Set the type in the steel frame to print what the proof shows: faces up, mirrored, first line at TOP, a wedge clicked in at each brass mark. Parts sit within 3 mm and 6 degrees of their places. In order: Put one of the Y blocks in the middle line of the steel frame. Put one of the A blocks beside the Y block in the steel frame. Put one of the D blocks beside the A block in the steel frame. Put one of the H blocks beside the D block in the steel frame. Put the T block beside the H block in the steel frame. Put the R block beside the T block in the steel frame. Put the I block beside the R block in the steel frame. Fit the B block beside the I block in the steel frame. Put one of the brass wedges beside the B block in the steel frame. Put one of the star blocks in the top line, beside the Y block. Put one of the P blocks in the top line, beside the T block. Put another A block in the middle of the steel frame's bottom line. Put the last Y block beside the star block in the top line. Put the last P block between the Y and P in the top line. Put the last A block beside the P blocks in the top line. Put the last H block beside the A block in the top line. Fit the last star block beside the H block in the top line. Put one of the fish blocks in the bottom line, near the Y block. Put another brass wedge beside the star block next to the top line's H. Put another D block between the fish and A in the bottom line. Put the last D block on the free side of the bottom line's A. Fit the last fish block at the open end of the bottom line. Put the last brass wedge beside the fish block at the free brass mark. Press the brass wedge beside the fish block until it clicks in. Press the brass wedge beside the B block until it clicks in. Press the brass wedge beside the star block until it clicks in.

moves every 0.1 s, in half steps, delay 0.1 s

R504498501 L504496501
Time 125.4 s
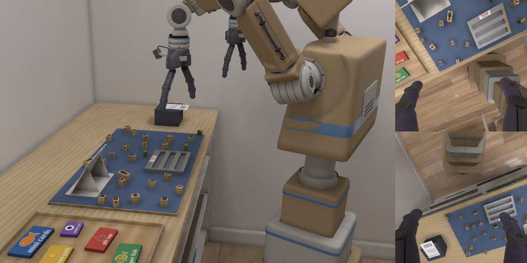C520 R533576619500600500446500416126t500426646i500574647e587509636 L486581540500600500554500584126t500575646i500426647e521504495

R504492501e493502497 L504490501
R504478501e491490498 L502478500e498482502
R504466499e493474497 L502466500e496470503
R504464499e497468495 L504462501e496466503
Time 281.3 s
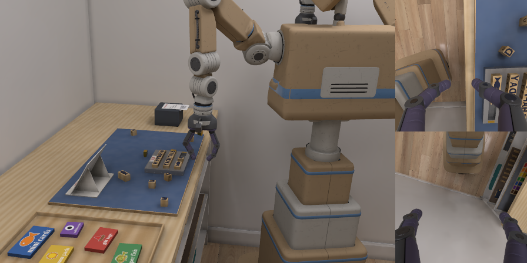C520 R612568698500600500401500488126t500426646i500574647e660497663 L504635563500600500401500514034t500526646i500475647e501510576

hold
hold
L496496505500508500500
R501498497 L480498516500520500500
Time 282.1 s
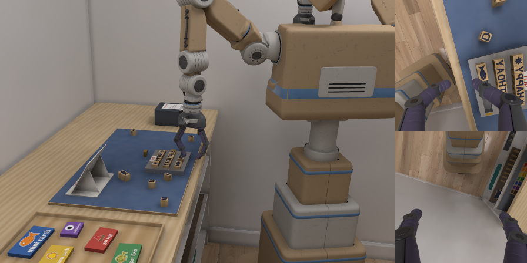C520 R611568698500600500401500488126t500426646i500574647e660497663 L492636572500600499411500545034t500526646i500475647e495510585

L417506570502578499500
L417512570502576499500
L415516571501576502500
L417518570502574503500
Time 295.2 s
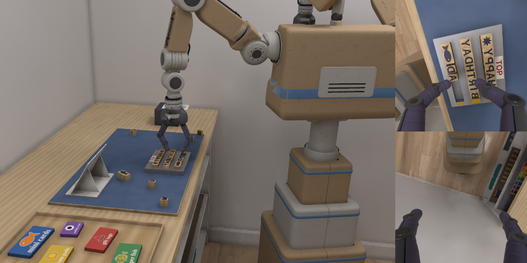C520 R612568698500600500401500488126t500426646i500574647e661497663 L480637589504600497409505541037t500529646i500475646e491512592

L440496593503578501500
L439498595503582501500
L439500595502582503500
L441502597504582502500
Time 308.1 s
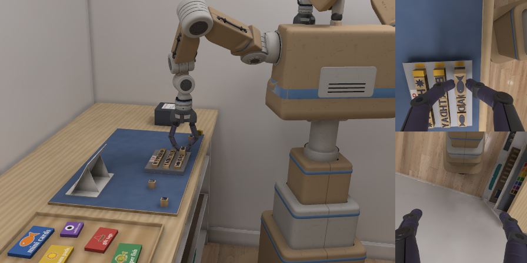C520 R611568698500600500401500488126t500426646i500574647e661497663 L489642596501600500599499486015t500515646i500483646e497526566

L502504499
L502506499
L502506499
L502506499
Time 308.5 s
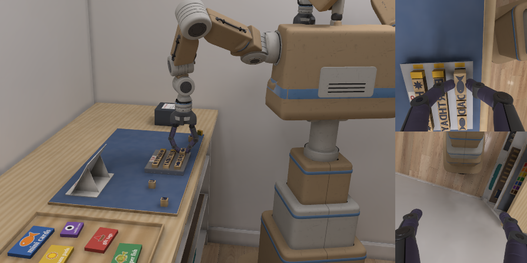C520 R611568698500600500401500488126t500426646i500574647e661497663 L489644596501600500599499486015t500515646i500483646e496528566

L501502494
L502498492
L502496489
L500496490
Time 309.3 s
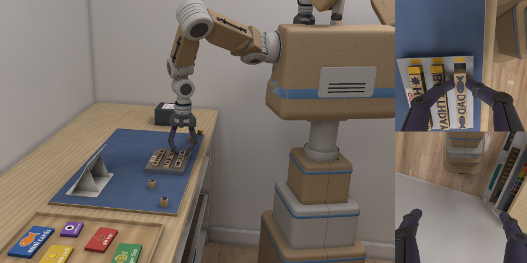C520 R611568698500600500401500488126t500426646i500574647e661497663 L489645594501600500599499486015t500515646i500483646e497528565

L502500499
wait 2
L503496498t500493498i500510497
Lt500498499i500503499
L502496499t500501500i500499500
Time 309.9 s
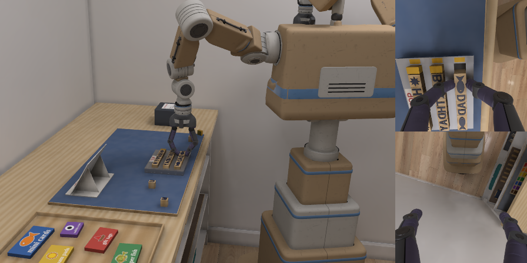C520 R611568698500600500401500488126t500426646i500574647e661497663 L489645594501600500599499486015t500515646i500483646e497528565

Lt500503500i500497500
L502496499t500505500i500495500
L502492499t500510500i500490500e504502495
L502482499i500489500
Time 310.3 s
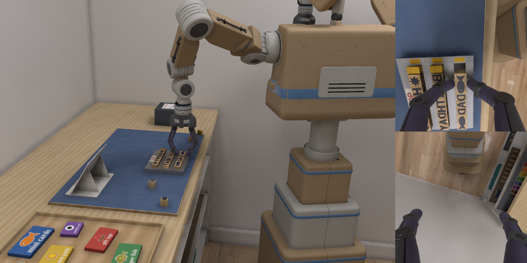C520 R611568698500600500401500488126t500426646i500574647e661497663 L489644594501600500599499486022t500519646i500481646e498528564

L502470499500502500500t500505500i500489500
L502468503500510500500i500494500
L503472515500522500500i500501500
L504480527500544500500i500504500
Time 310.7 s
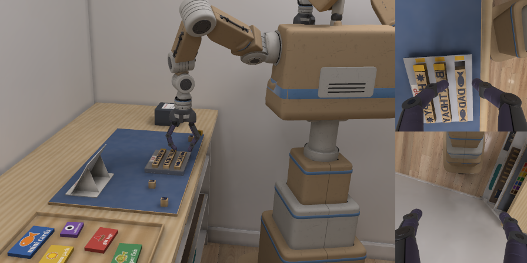C520 R612568698500600500401500488126t500426646i500574647e661497663 L489639595501600500598499480039t500526646i500470646e500523565

L506488540500566500500
L506494551501580502500i500503500
L508498558500590500500e462518533
L510498561500596500500
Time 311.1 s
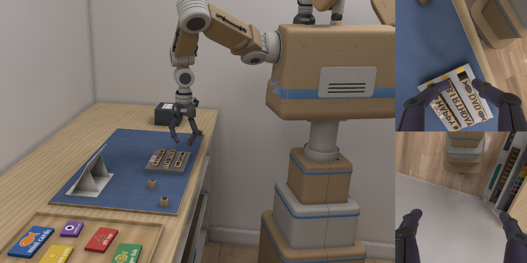C520 R611568698500600500401500488126t500426646i500574647e661497663 L489637604500600500575499433035t500526646i500474646e493525572

L511498558501594502500
L514498559502596499500
L514498559502594499500
L516500559500596500500
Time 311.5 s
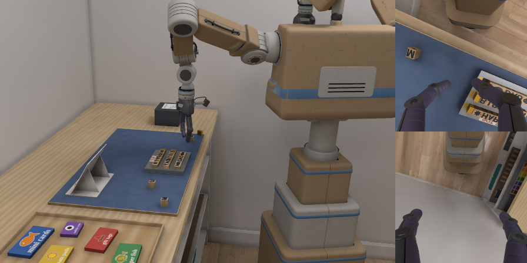C520 R611568698500600500401500488126t500426646i500574647e661497663 L492637620501600500501500400035t500526646i500475646e486529581

L517502556501592502500e469542546
L517504556501592502500e470546545
L517504556500594500500e472548551
L519506555500594500500e476552553
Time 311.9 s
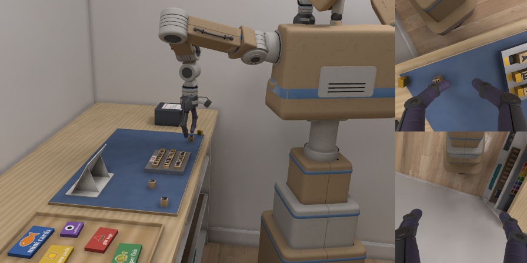C520 R611568698500600500401500488126t500426646i500574647e661497663 L495638631500600500442500419035t500526646i500475646e479539591

L520508557500594500500
L523506557501596502500
L523506557501596502500
L524506556500596500500
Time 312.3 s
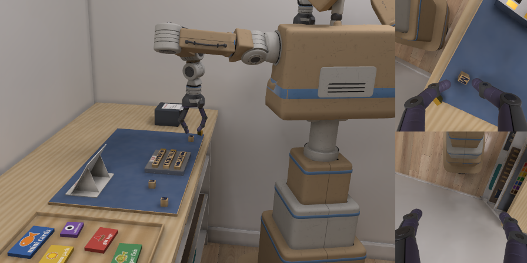C520 R611568698500600500401500488126t500426646i500574647e661497663 L499641646500600500401500488035t500526646i500475646e475551604

L524504552500590500500
L521502544503576501500e500536549
L517500535501560502500e501514543
L514496527501548502500e502502538
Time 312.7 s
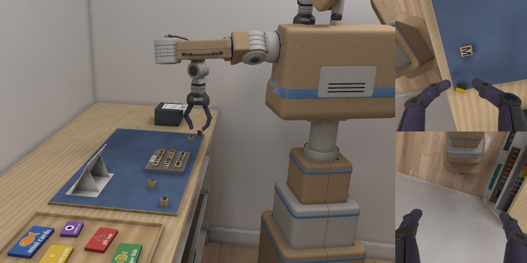C520 R611568698500600500401500488126t500426646i500574647e661497663 L503642655501600500408501540035t500526646i500475646e475559615

L511496519500536500500e502498528
L508498512500522500500
hold
L502496499500502500500
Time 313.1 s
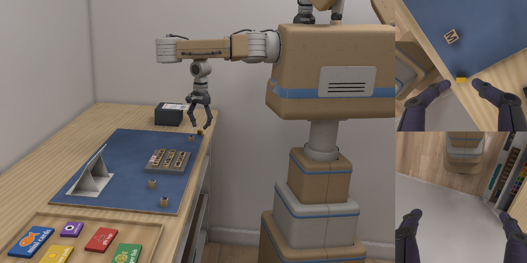C520 R611568698500600500401500488126t500426646i500574647e661497663 L505642659500600500421501561035t500526646i500475646e476559619

hold
hold
L504514499501500502500t500494499i500504500
L504528499
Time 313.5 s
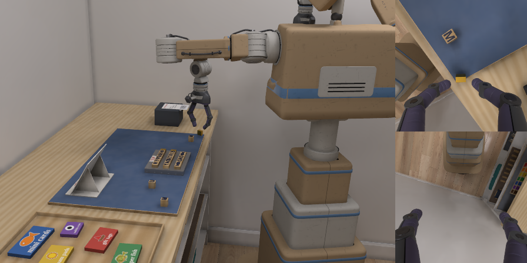C520 R611568698500600500401500488126t500426646i500574647e661497663 L505642659500600500421500561034t500526646i500475646e476560619

L504522499501500502500t500494500i500504501
L503510498t500496500i500504500
L503502498t500496500i500505500
Lt500495500i500506500
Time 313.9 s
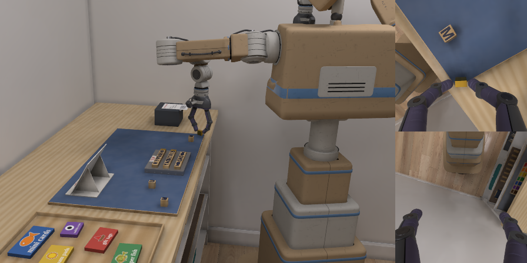C520 R611568698500600500401500488126t500426646i500574647e661497663 L505647659500600500421500561023t500519646i500480647e476561620

Lt500495500i500505500
L502496499t500501500i500502500
L502488499t500497499i500505498
L501478497t500494497i500510496
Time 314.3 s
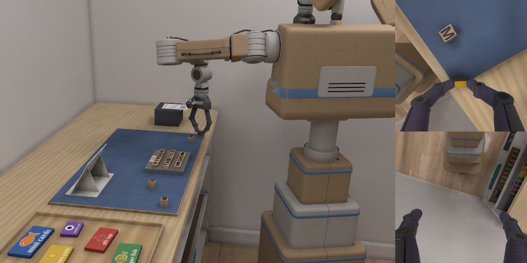C520 R611568698500600500401500488126t500426646i500574647e661497663 L505647659500600500421500561018t500517646i500483647e476561620

L497468485500496500500t500490496i500513494
L492464467500492500500i500512495
L480468439500486500500i500513496
L469476410500478500500i500512496
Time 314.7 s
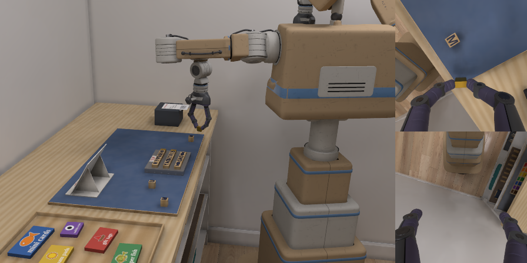C520 R611568698500600500401500488126t500426646i500574647e661497663 L503641654500600500418499558015t500516646i500484646e475556611

L465484386500472500500
L460490372500468500500
L462494368500466500500e554424368
L468498369499468498500e568432380
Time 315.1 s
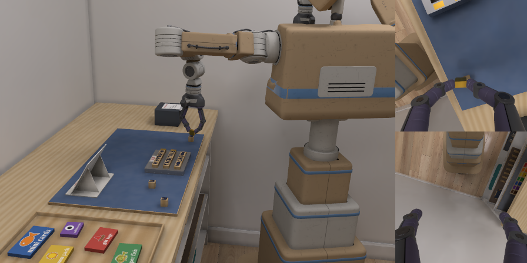C520 R611568698500600500401500488126t500426646i500574647e661497663 L495638629499600501408499538015t500516645i500484646e482542581

L476498378500470500500e573452398
L486498395500474500500e569470416
L491498424500482500500
L497498453500490500500
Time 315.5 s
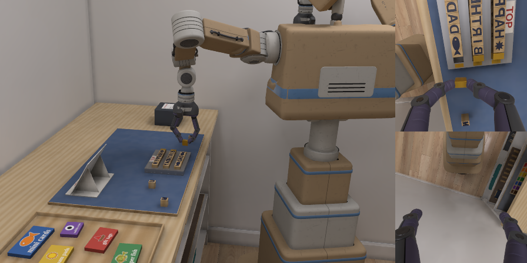C520 R612568698500600500401500488126t500426646i500574647e661497663 L490639603500600501401499517015t500516645i500484646e497534562

L500498478498494501500
hold
L503496498
hold
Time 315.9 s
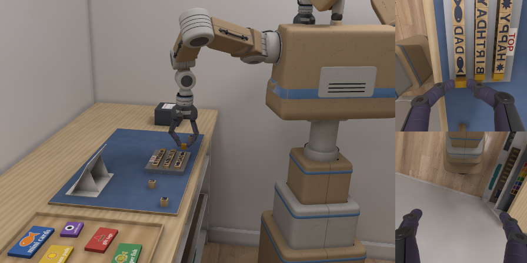C520 R611568698500600500401500488126t500426646i500574647e660497663 L489639600499600500401499514015t500516645i500484646e499533560

hold
L502500499
L501504497
L501506497
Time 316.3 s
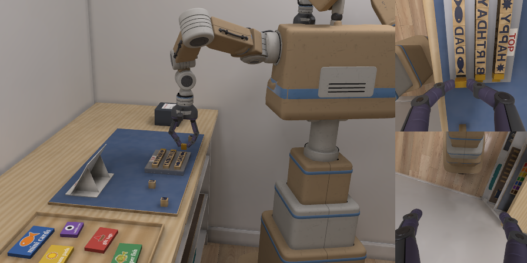C520 R611568698500600500401500488126t500426646i500574647e661497663 L489640600499600500401499514015t500516645i500484646e498533560

L502506499
L503506498
L503506498
L502506499
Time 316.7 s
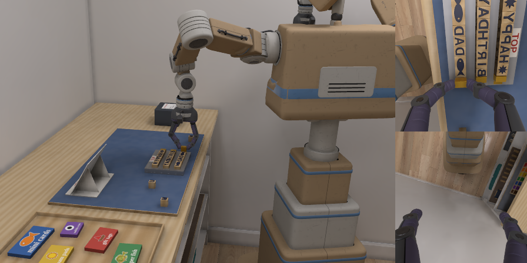C520 R611568698500600500401500488126t500426646i500574647e661497663 L489642600499600500401499514015t500516645i500484646e498535561

L502506499
L502506499
L502506499
L503508498
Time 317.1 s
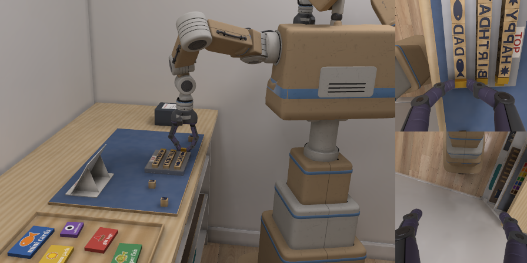C520 R611568698500600500401500488126t500426646i500574647e661497663 L489644600499600500401499514015t500516645i500484646e497536561

L503506498
L502502499
hold
hold
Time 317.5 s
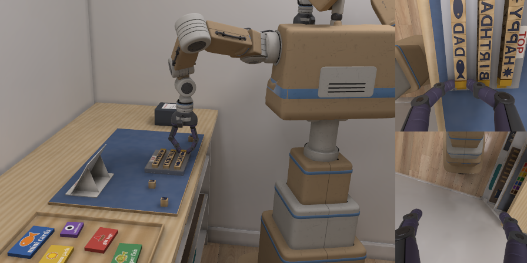C520 R611568698500600500401500488126t500426646i500574647e661497663 L489645600499600500401499514015t500516645i500484646e496537561

hold
L502496499t500496499i500507498
L502494499t500499500i500501500
Lt500502500i500498500
Lt500504500i500496500
Lt500506500i500494500
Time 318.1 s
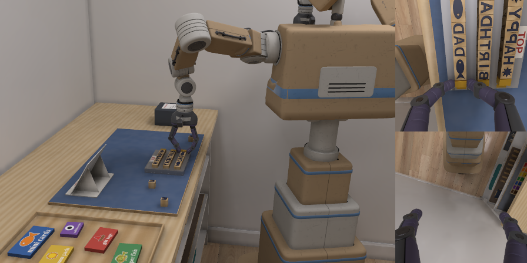C520 R611568698500600500401500488126t500426646i500574647e661497663 L489645600499600500401499514020t500518646i500482647e496537561

L502494499i500495500
L502482499i500497500
L502472499t500503500
L503480498
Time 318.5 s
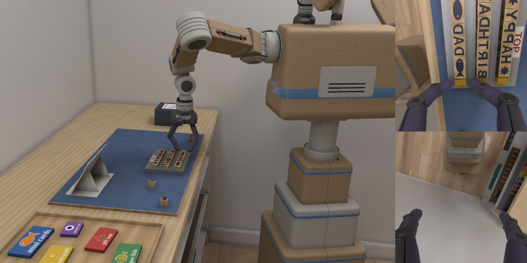C520 R611568698500600500401500488126t500426646i500574647e661497663 L489641600499600500401499514029t500523646i500477647e497535561

Lt500501500
L502496499
hold
Lt500495500i500505500
hold
Lt500495500i500505500
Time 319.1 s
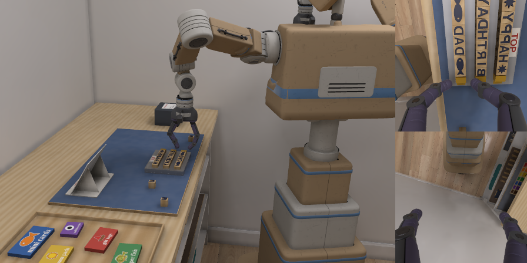C520 R611568698500600500401500488126t500426646i500574647e661497663 L489641600499600500401499514026t500522646i500479647e498534561

Lt500495500i500506500
Lt500495500i500506500
Lt500495500i500506500
Lt500495500i500506500
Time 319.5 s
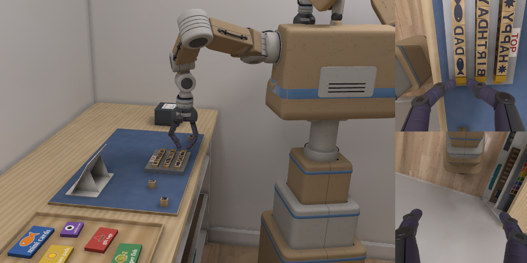C520 R611568698500600500401500488126t500426646i500574647e661497663 L489641600499600500401499514013t500515646i500486647e498534561

Lt500495500i500506500
Lt500495500i500506500
Lt500495500i500506499
Lt500495500
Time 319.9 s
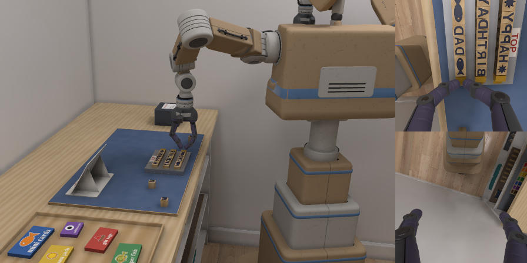C520 R611568698500600500401500488126t500426646i500574647e661497663 L489641600499600500401499514001t500509646i500492647e498534561

Lt500499500
Lt500496498i500508497
Lt500497498i500507497
Li500506498
L502498499
L501504502
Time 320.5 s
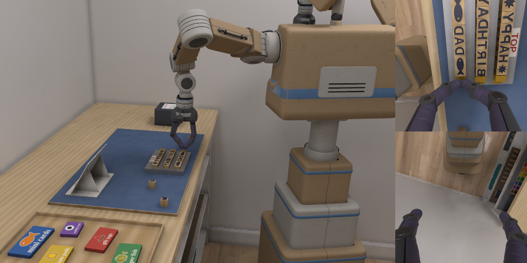C520 R611568698500600500401500488126t500426646i500574647e661497663 L489641600499600500401499514000t500508646i500495647e498534561

L502508503501500497500
L502510503
L503510501t500497499
L503512498t500495498i500507497e496516498
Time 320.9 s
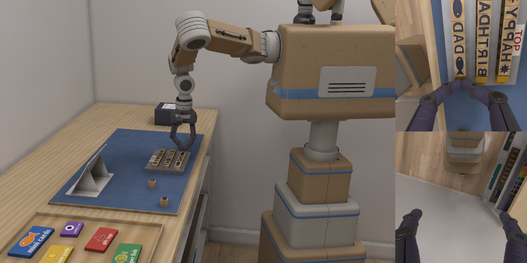C520 R612568698500600500401500488126t500426646i500574647e661497663 L489643601500600500401500514000t500509646i500496646e496535562

L503516498t500494498i500508497
Lt500493497
Lt500492497i500509497
L500504500t500491496i500510496
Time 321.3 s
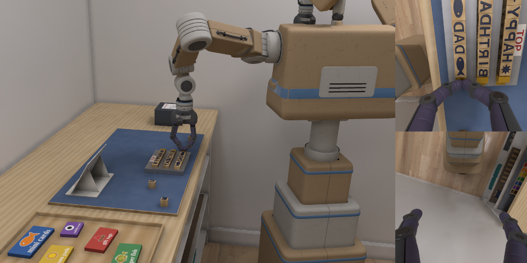C520 R612568698500600500401500488126t500426646i500574647e660497663 L489643601500600500401500514000t500509646i500496645e496537561

L502494499t500490496i500512495
L502488499
L503482498
L503484498
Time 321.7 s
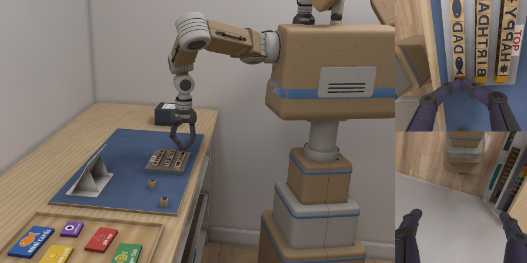C520 R611568698501600500401500488126t500426646i500574647e660497663 L489642601501600500401501514000t500507646i500496646e497535561

hold
hold
L502498499
L500498500
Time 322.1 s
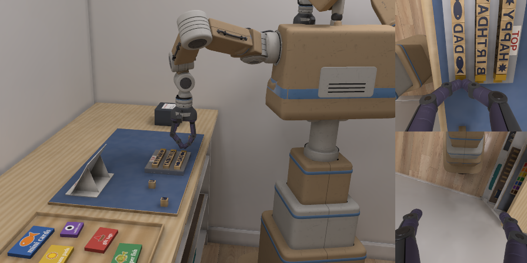C520 R611568698500600500401500488126t500426646i500574647e661497663 L489641601501600500401501514000t500507646i500496646e497535561

L486496500501502502500t500494498i500509497
L468496503t500498499i500504499
L460498506i500503499
L463500506
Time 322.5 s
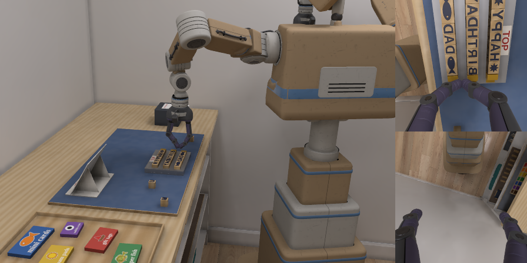C520 R612568698500600500401500488126t500426646i500574647e661497663 L483641602500600500401500515000t500508646i500495647e496535563

L478504503
L494506499
L502508499
L502510499
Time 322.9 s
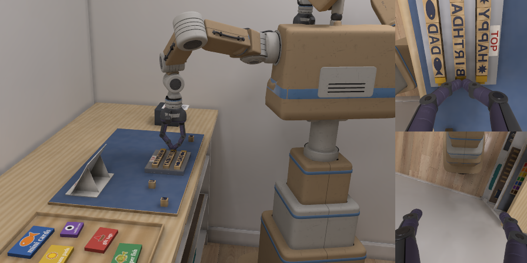C520 R612568698500600500401500488126t500426646i500574647e661497663 L480643602500600500401500515000t500509646i500496646e494536564

L502512499t500496498i500505498
L502516499t500494497i500507497
Lt500493497i500507497
Lt500492497i500509497
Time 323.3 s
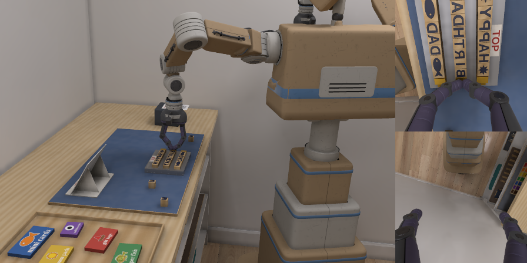C520 R612568698500600500401500488126t500426646i500574647e660497663 L480644602500600500401500515000t500509645i500496645e494537564

L502504499t500491497i500510497
L502494499t500490497i500512496
L502486499e505500494
L503482498t500491496
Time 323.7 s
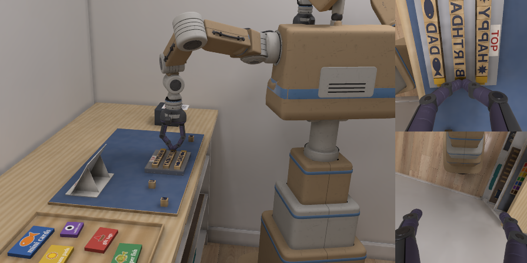C520 R611568698501600500401501488126t500426646i500574647e660497663 L480643602500600500401500515000t500508646i500496646e494536564

L504484499
hold
hold
hold
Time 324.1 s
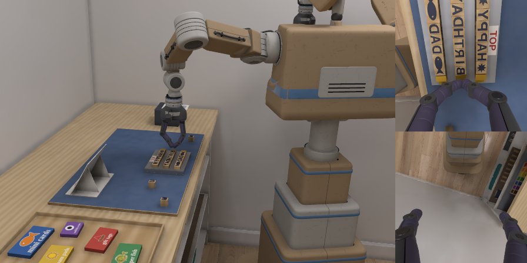C520 R612568698500600500401500488126t500426646i500574647e661497663 L480641602500600500401500515000t500507646i500496646e495536563

L483498500
L465498502498498501500t500494497i500509496
L459496504t500498499i500504499
L462498505i500503499
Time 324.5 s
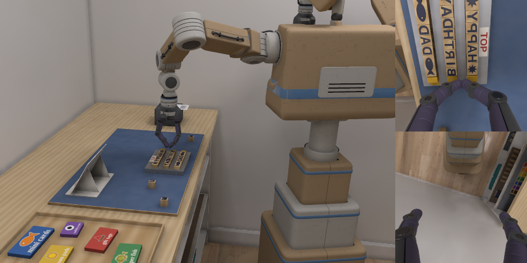C520 R611568698500600500401500488126t500426646i500574647e661497663 L472641603500600499401500514000t500508646i500495646e493536566

L478502503
L496508501
L501510497
L503510498i500503498
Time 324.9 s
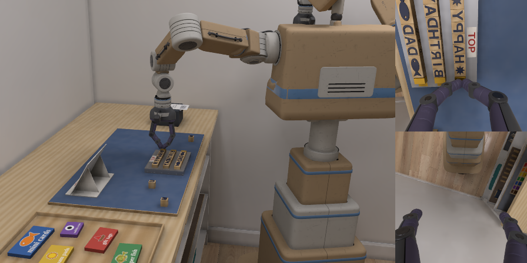C520 R612568698500600500401500488126t500426646i500574647e661497663 L470643604500600500401500514000t500509646i500496646e491537568

L503512498t500497498
L502514499t500497498
L501512497t500494497i500506498
Lt500491496i500511496
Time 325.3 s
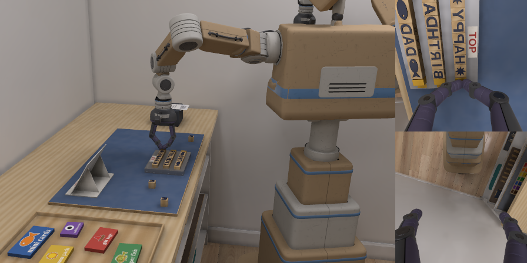C520 R612568698500600500401500488126t500426646i500574647e660497663 L470644604499600500401499514000t500509645i500496644e490538568

L501502497
L501492497
L502486499t500491497
L504482499i500512495
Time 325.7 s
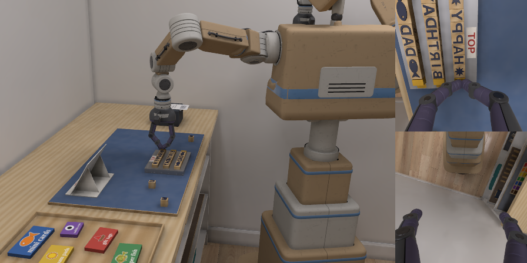C520 R611568698501600500401501488126t500426646i500574647e660497663 L470643604500600500401500514000t500508645i500496645e491537568

L506484498t500491497
hold
Lt500491496
hold
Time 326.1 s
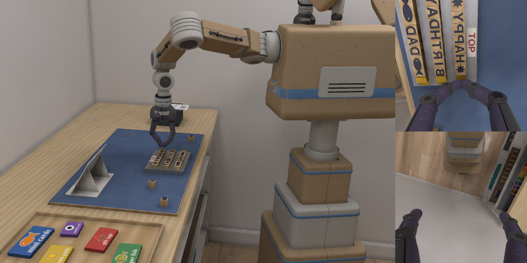C520 R612568698500600500401500488126t500426646i500574647e661497663 L470641604500600499401500514000t500508646i500496646e492536567

Lt500489495i500516493
Lt500495497i500507497e495484513
Lt500498499i500503499e492462530
Le490454541
